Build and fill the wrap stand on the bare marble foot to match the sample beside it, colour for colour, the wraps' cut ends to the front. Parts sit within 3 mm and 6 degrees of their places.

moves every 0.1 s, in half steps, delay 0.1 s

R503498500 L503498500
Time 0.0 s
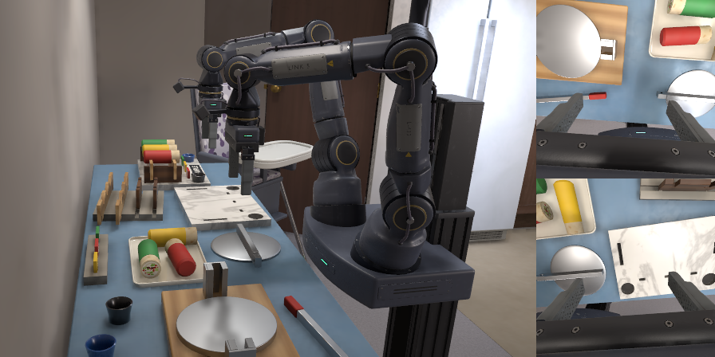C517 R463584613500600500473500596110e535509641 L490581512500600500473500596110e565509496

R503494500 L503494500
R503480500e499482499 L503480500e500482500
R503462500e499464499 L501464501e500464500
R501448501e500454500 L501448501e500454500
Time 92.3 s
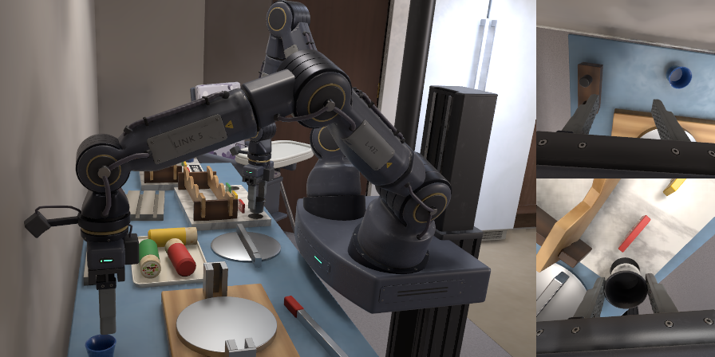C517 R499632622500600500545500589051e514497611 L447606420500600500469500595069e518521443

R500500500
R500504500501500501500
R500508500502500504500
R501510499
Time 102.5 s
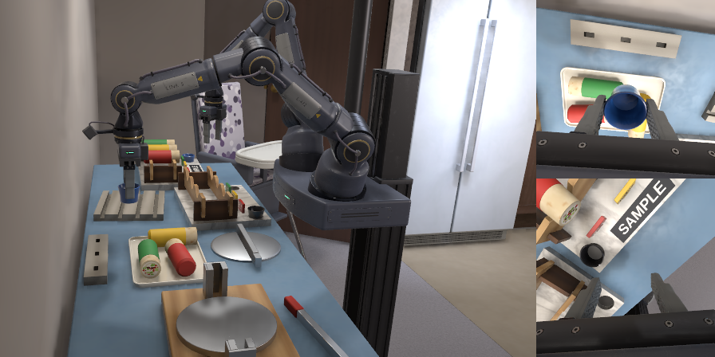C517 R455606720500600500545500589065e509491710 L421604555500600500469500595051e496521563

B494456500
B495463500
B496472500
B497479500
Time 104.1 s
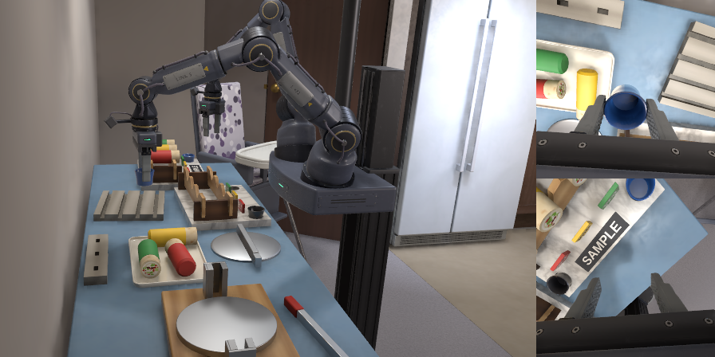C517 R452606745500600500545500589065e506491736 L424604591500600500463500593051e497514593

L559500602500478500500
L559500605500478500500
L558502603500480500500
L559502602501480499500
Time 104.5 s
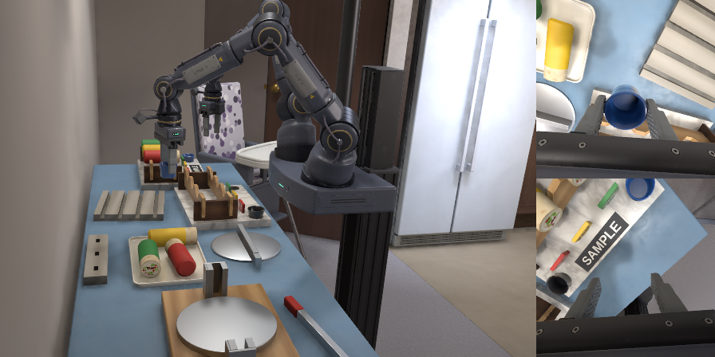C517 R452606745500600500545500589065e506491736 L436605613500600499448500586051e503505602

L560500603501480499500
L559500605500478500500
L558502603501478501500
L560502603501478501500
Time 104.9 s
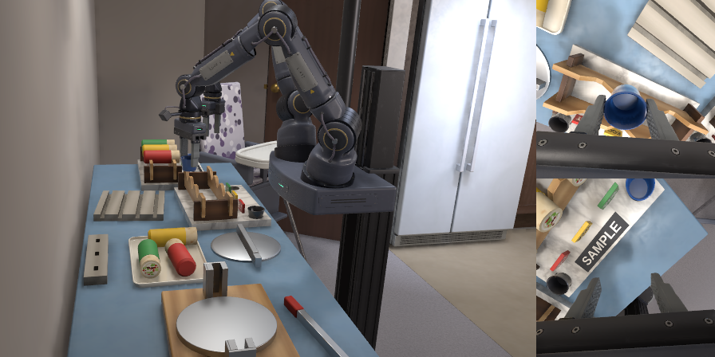C517 R452606745500600500545500589065e506491736 L448605634500600499436501577051e508500612

L559502602501480499500
L559504602501480499500
L558508603500478500500
L560512603500478500500
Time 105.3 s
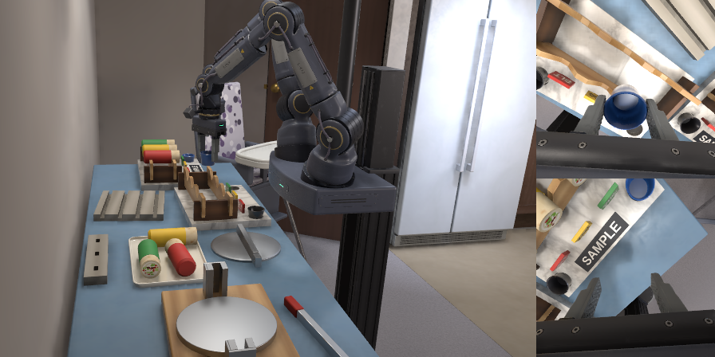C517 R452606745500600500545500589065e506491736 L460606656500600500426500567051e512498624

L559522602500478500500
L554532595501480501500
L550550585503480500500
L543568574501480499500
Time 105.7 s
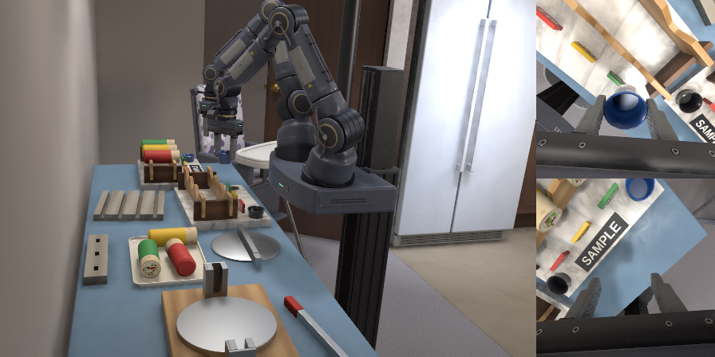C517 R452606745500600500545500589065e506491736 L472611677500600499416500554051e515499639

L526580545500486500500
L514582521
L504562501501498501500
L503538497
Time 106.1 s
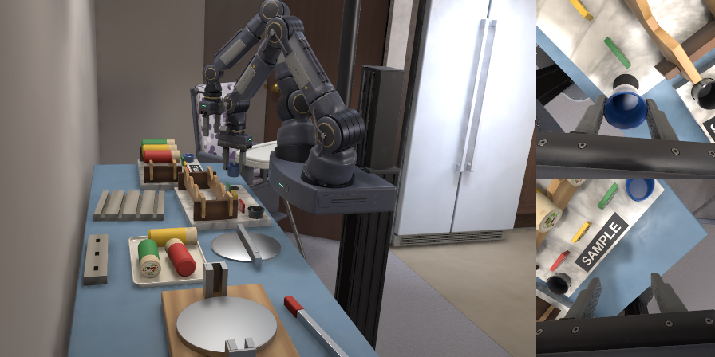C517 R452606745500600500545500589065e506491736 L478626688500600499411501546051e512507653

L503516497
hold
hold
hold
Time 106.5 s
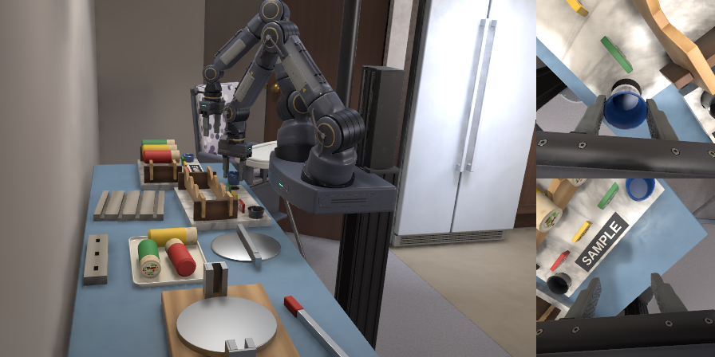C517 R452606745500600500545500589065e506491736 L478632687500600500411500545051e510509655

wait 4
L501502499
L500506497499500501500
L500508497497500503500
L501510499
L503510500
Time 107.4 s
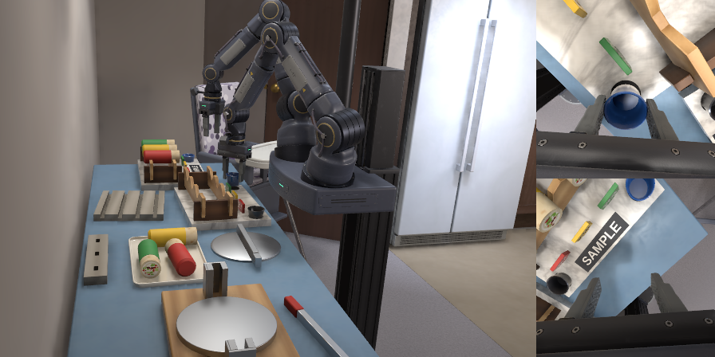C517 R452606745500600500545500589065e506491736 L477633687499600499411500545051e510510657

L501510499
L501508499
L501508499
L503508500
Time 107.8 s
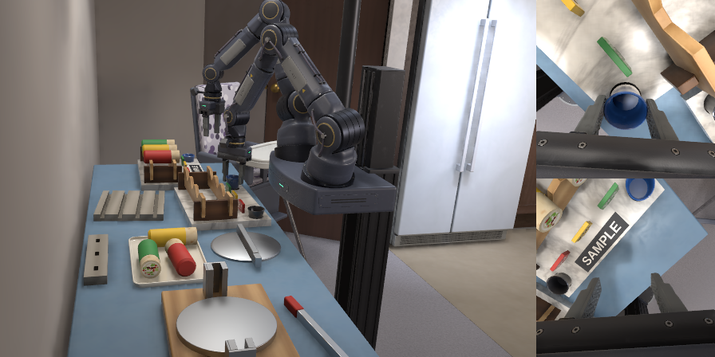C517 R452606745500600500545500589065e506491736 L477635687499600498411500545051e510511658

L503510500
L501510499
L501508499500500500500
L503508497
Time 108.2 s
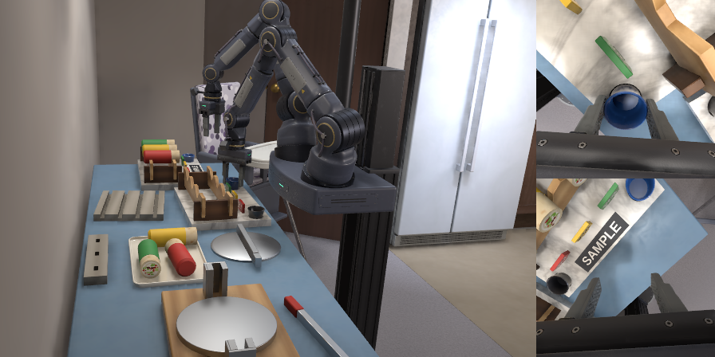C517 R452606745500600500545500589065e506491736 L477637687499600498411500545051e509513659

L504510498
L503508497
L501502499
L501498499
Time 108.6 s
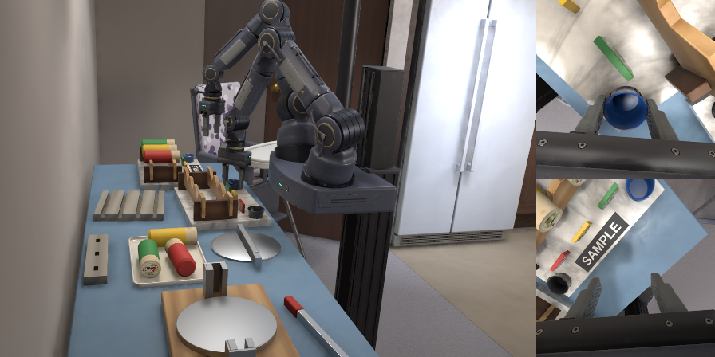C517 R452606745500600500545500589065e506491736 L477639687499600498411500545051e508514660

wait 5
L503498500500500500514
hold
hold
L501500499
hold
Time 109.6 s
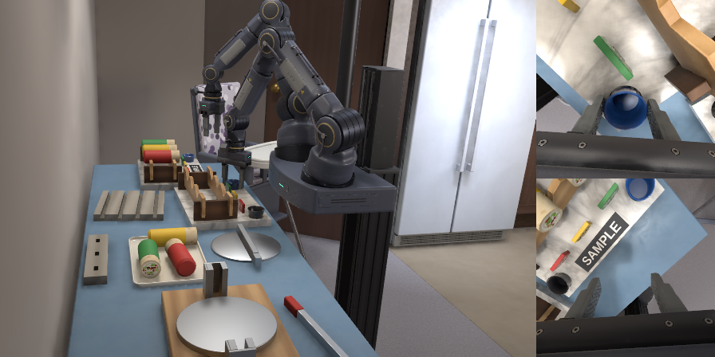C517 R452606745500600500545500589065e506491736 L477639687499600498411500545062e508514660

hold
L501492499
L501478499
L503456497
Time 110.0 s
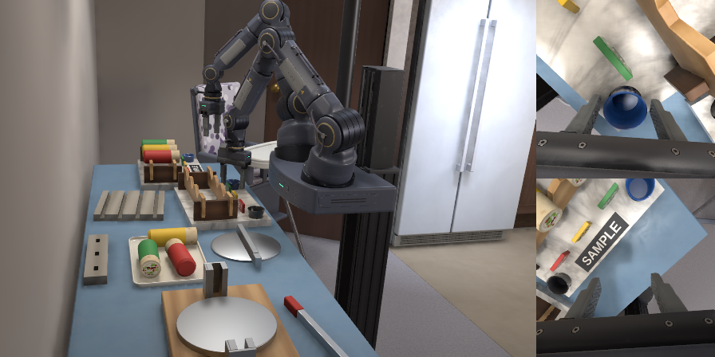C517 R452606745500600500545500589065e506491736 L477638687499600498411500545065e508514659

L502426491500496500500
L499408475500492500500
L493414445500486500500
L490434418500484500491
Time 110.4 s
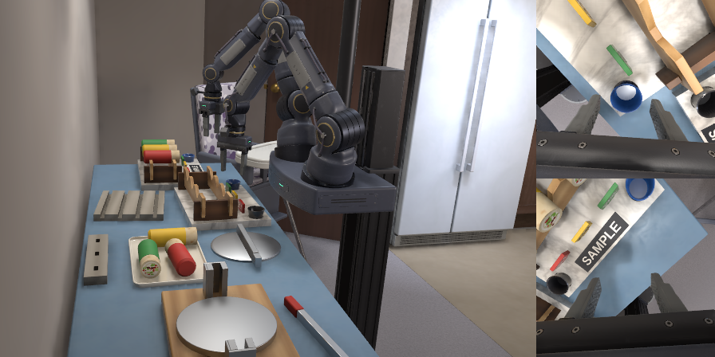C517 R452606745500600500545500589065e506491736 L477623684499600498409500542065e514505653

L488450397500482500500
L486468390500482500500
L484480386500480500500
L486488387500482500500
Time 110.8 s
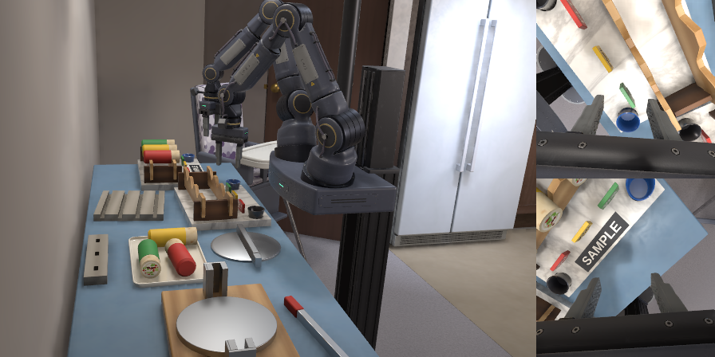C517 R452606745500600500545500589065e506491736 L474614663499600499405500530056e518497638

L486492385500482500500
L484496386500482500500
L484498383499480499500
L484500383500480500500
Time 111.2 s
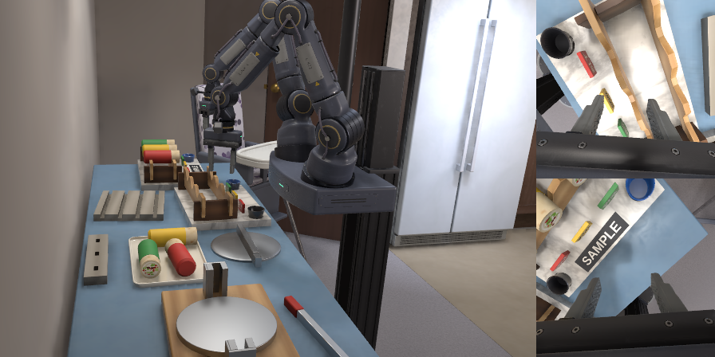C517 R452606745500600500545500589065e506491736 L470613640500600499401500517056e518494625

L486500385500482500500
L486500385500482500500
L484498383500482500500
L484498383499482501500
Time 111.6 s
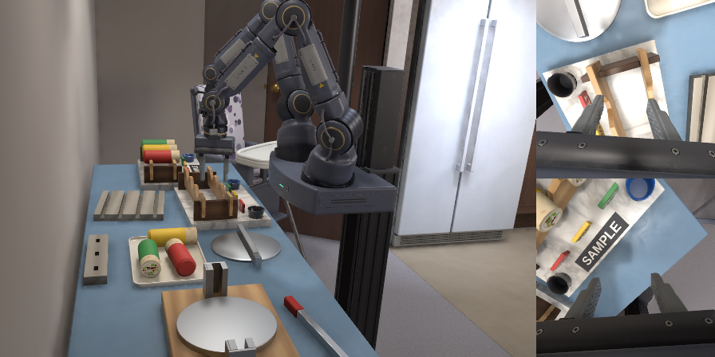C517 R452606745500600500545500589065e506491736 L466613616500600500400500503056e517494614

L484498386499482501500
L485500389500482500500
L484500383500480500500
L484500386500482500500
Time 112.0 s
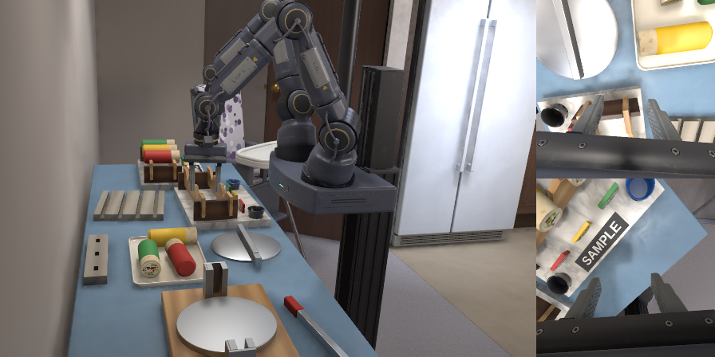C517 R452606745500600500545500589065e506491736 L462613592500600500400500490056e515496603

L486502387500482500500
L484506386500482500500e481528450
L484510386499480501500e476534449
L486518387499480501500
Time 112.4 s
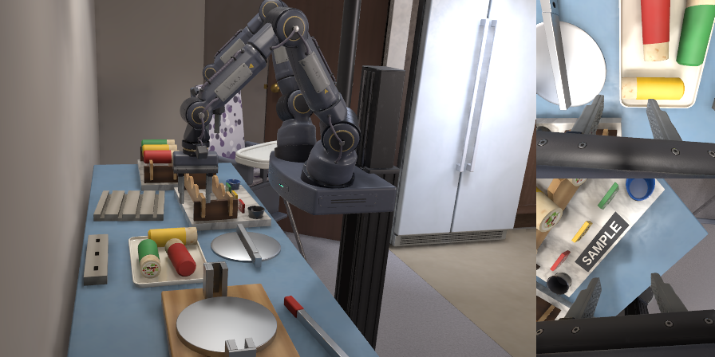C517 R452606745500600500545500589065e506491736 L459614568501600500403501477056e512501594

L486528393500482500500
L487540404500484500500
L491554424499486501500
L495556452499488501500
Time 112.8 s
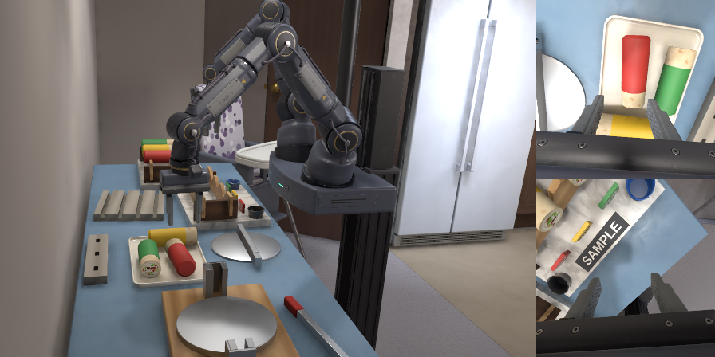C517 R452606745500600500545500589065e506491736 L455621547501600500406501465056e505511583

L497542476
L500526492
hold
L501502501
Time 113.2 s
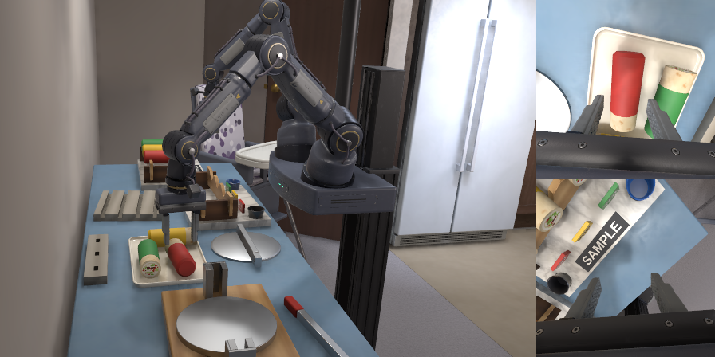C517 R452606745500600500545500589065e506491736 L455629542500600500408500461056e501518579

hold
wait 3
L503498503
hold
hold
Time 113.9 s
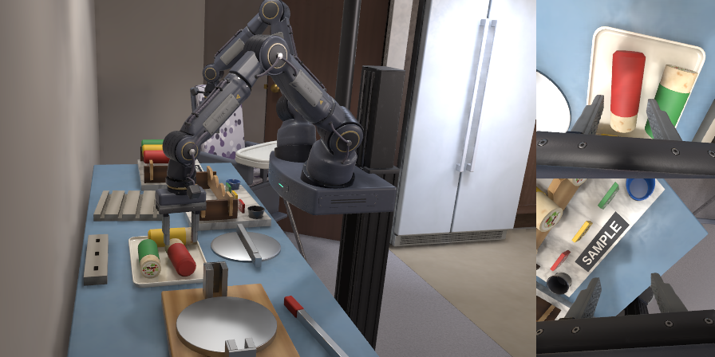C517 R452606745500600500545500589065e506491736 L455629543500600500408500461056e500518579

hold
L501514501
L500530500
L500546500500498500500
L501552501
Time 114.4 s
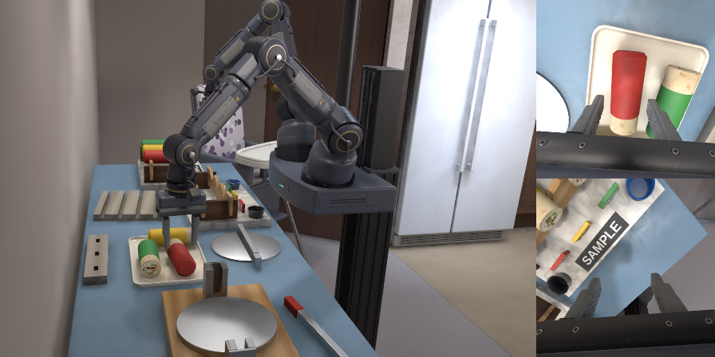C517 R452606745500600500545500589065e506491736 L455632543500600500408500461056e499520579

L501544501
L501530501
L503514500
L503504500
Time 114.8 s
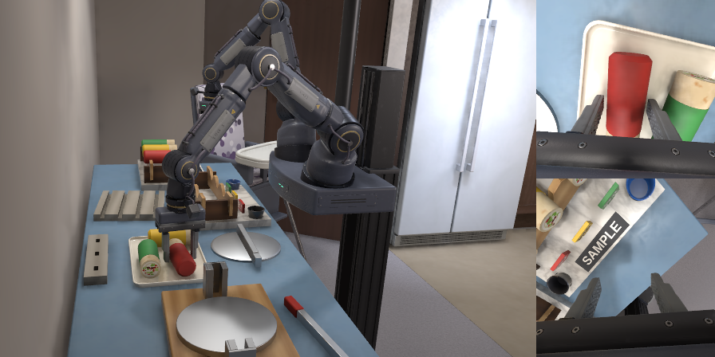C517 R452606745500600500545500589065e506491736 L454641543500600500408500460056e496525577

hold
L500498500500500500489
hold
hold
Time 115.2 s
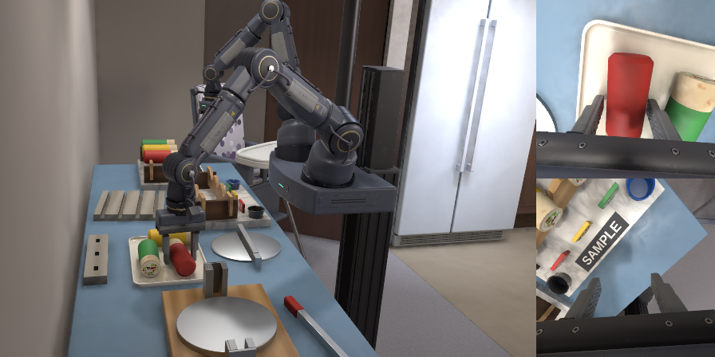C517 R452606745500600500545500589065e506491736 L454642543500600500408500460056e496526577

hold
hold
hold
L503496500
L503484500
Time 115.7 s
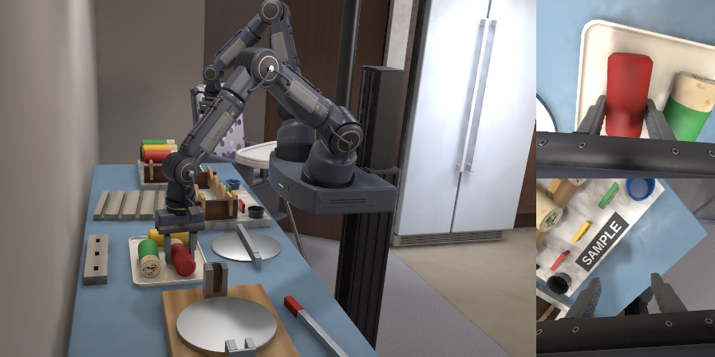C517 R452606745500600500545500589065e506491736 L454642543500600500408500460047e496526577

L503466500500504500500
L502442504500514500500
L502424510500526500500
L504416520501536501500
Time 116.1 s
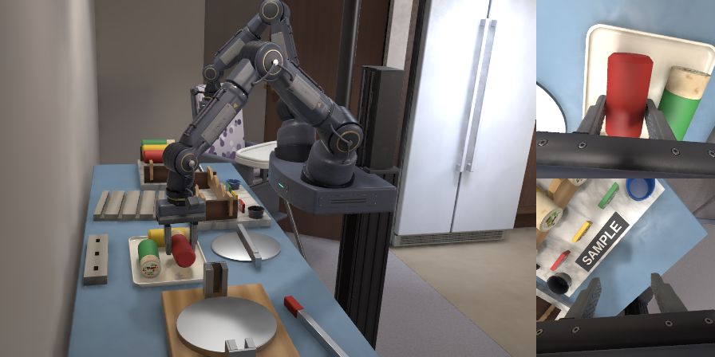C517 R452606745500600500545500589065e506491736 L455634543500600500406500466047e498522578

L506422529500538500500
L506428541500538500500
L508434553500540500500
L510446563500540500500
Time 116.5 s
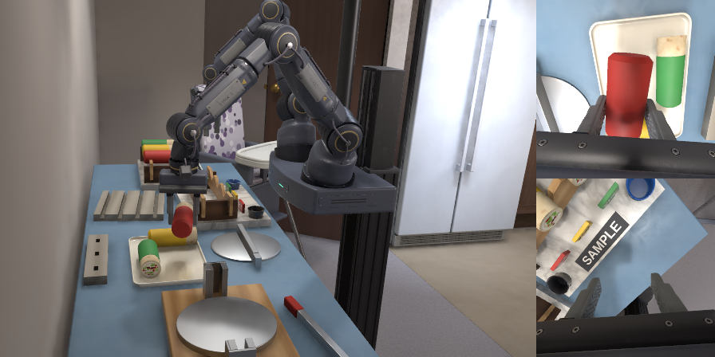C517 R452606745500600500545500589065e506491736 L455618550500600500400500493047e506511582

L511456569500540500500
L511464575500540500500
L511472580501540499500
L511480580501538499500
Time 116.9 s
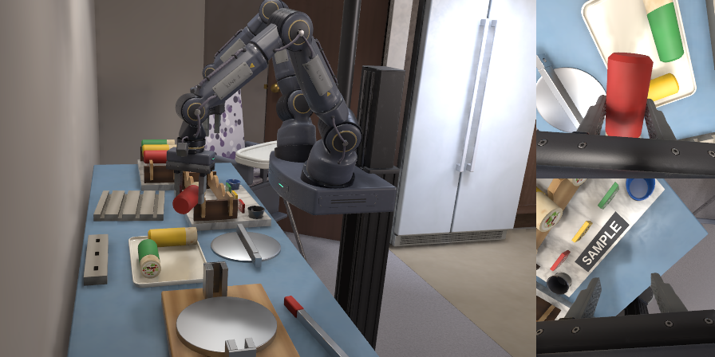C517 R452606745500600500545500589065e506491736 L457609564500600500402500522047e514502587

L511486583500538500500
L513492584500540500500
L513494584500540500500
L513498582500538500500
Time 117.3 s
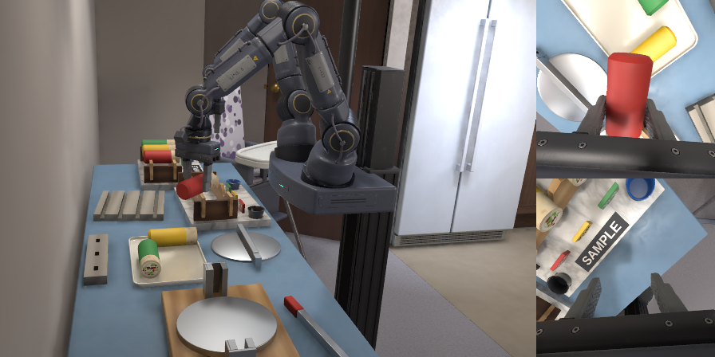C517 R452606745500600500545500589065e506491736 L460607582500600500413500549047e518498592

L513500582500538500500
L513502584503540500500
L513504582503540500500
L513508582500540500500
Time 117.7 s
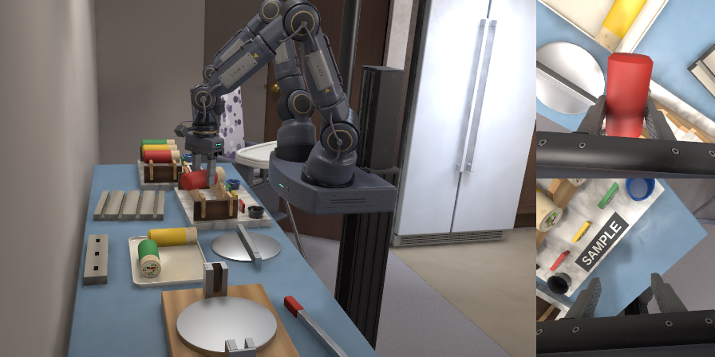C517 R452606745500600500545500589065e506491736 L462608599500600500430500571047e520496596

L513512582500538500500
L513516582500538500500
L512522576500538500500
L510532563500534500500
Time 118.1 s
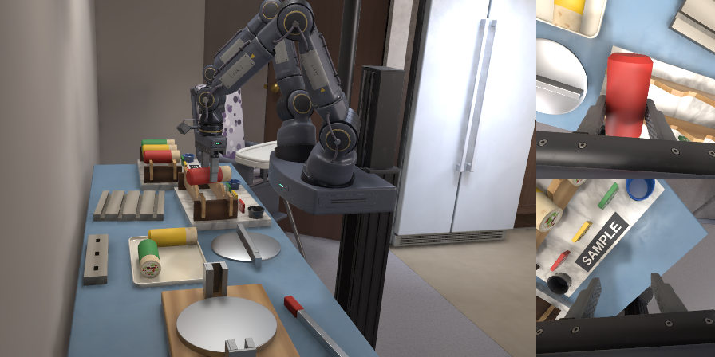C517 R452606745500600500545500589065e506491736 L464611616500600500452500588047e518496601

L508538551503528500500
L506536529503518500500
L505526513500510500500
L503514503
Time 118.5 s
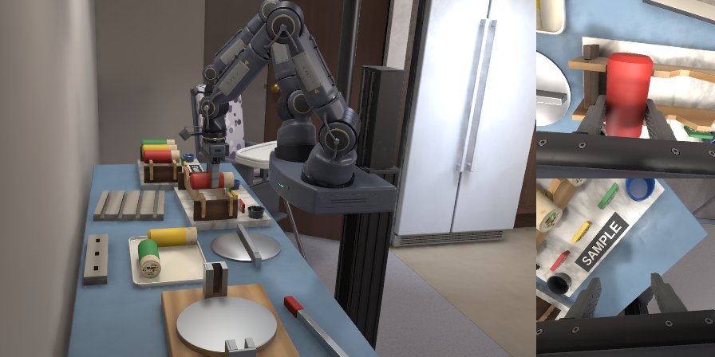C517 R452606745500600500545500589065e506491736 L465618625500600500468500595047e511499605

L503504500
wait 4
L501498499
hold
hold
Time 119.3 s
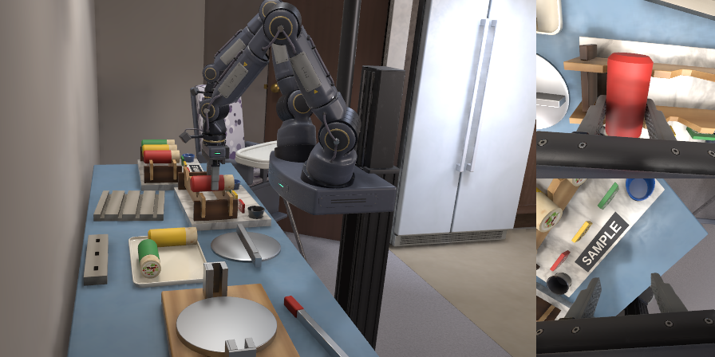C517 R452606745500600500545500589065e506491736 L465620625500600500469500595047e510499606

hold
L503500497
L504506498500500503500
L504510498
L503508500
L501506499
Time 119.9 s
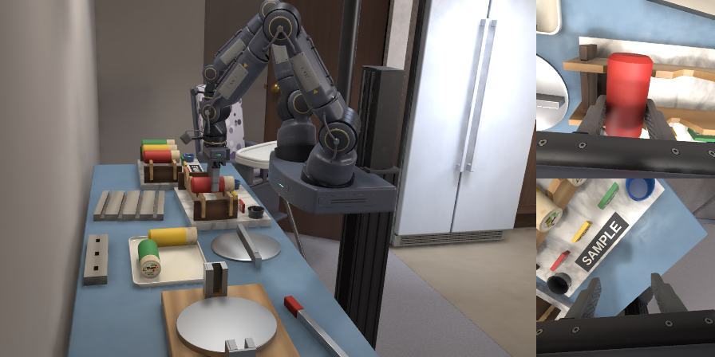C517 R452606745500600500545500589065e506491736 L466621625499600500469500595047e509500606

L501508499
L501508499
L501508499
L503506500
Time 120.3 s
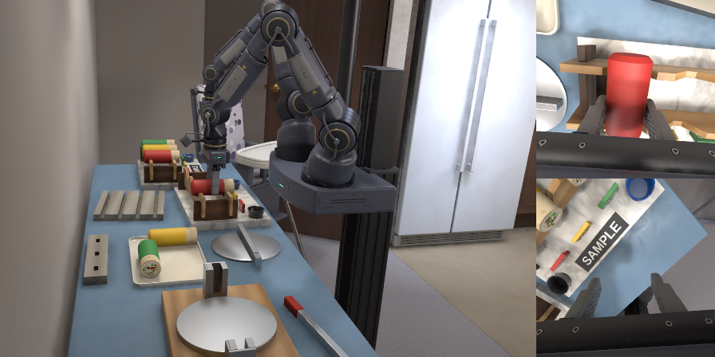C517 R452606745500600500545500589065e506491736 L466623625499600500469500595047e508501606

hold
hold
hold
L501498499
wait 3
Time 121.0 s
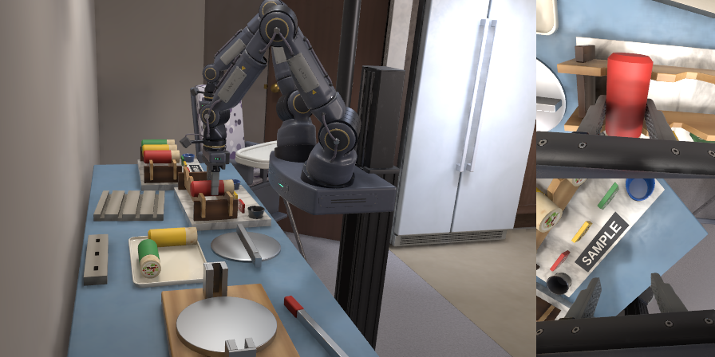C517 R452606745500600500545500589065e506491736 L465624625499600500469500595047e507501607

L503500500500500500515
hold
hold
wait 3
L501492499
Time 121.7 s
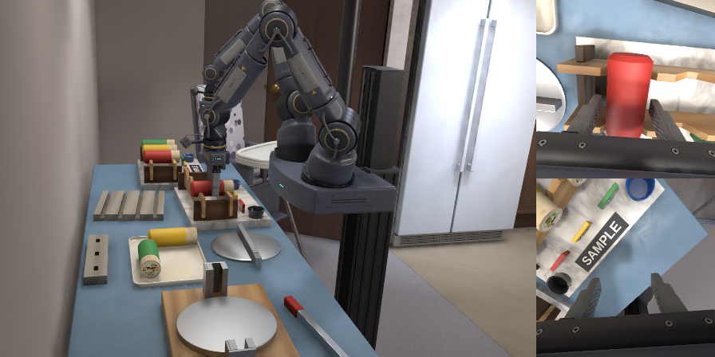C517 R452606745500600500545500589065e506491736 L465624625499600500469500595062e507501607

L501480499
L501460496
L498436487
L491424468500500500503
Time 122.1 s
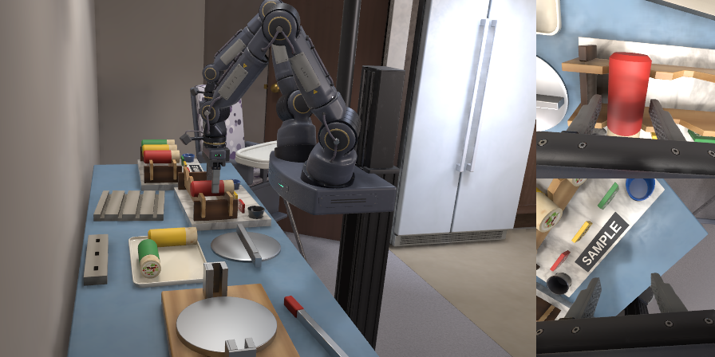C517 R452606745500600500545500589065e506491736 L465620624499600500469500595062e510499606

L478434437
L470456411
L464474397500502500500
L462486393
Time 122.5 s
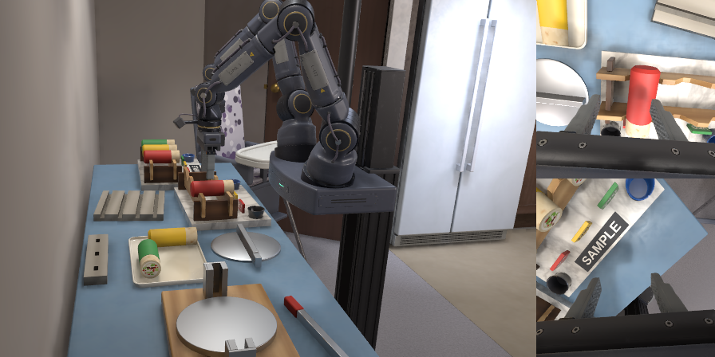C517 R452606745500600500545500589065e506491736 L461607613499600500469500595065e518496598

L462498396
L464508397
L465520398
L468538404
